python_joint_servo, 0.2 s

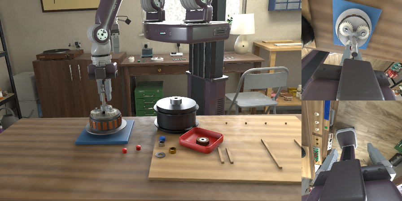R joints -9 8 34 123 0 15 9, 317 -149 247, 0 0 -100, 0 -100 0, 94. L joints 4 40 44 68 -1 28 56, 481 218 130, 0 0 -100, 86 -51 -1, 13. Torso joints 867. Base. Camera 726 1093 412, -41 -85 -32, -89 45 -4
right.servo_j([-0.155, 0.137, 0.592, 2.145, 0.000, 0.268, 0.155])
right.gripper.move(0.094)
left.servo_j([0.067, 0.691, 0.768, 1.189, -0.011, 0.496, 0.980])
left.gripper.move(0.013)
torso.move(0.867)
base.move(0.000, 0.000, 0.000)

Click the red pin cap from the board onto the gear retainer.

left.servo_j([0.068, 0.709, 0.770, 1.179, -0.012, 0.484, 0.980])
left.gripper.move(0.000)
